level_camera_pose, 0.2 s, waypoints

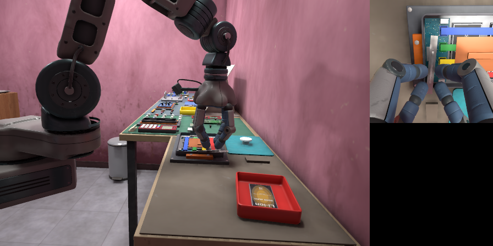R 78 188 645, 0 100 0, 74 0 67, 22, tips 0 -20 157, 21 0 157, 0 20 157, -21 0 158. Base. Camera 240, 1 21 98, 100 -3 0
R519547411500600500574500567022t500500500i500500500m500500500r500500500 B500500500

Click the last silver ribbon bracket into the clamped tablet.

R519549411500600500574500567022
